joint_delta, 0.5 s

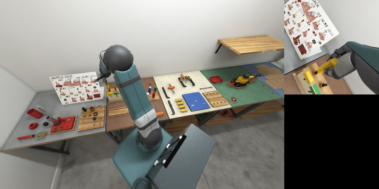R joints 10 29 104 10 0, 651 -92 261, 0 0 -100, 98 -18 0, 19, tips 15 29 124, 22 62 126, 5 63 125. Torso joints 721. Base. Head -46 52. Camera -7 119 866, 43 -44 -79, -72 -70 0

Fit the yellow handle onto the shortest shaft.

R500519503478500485t503525491i498482493m500492497 B500500500 E501500
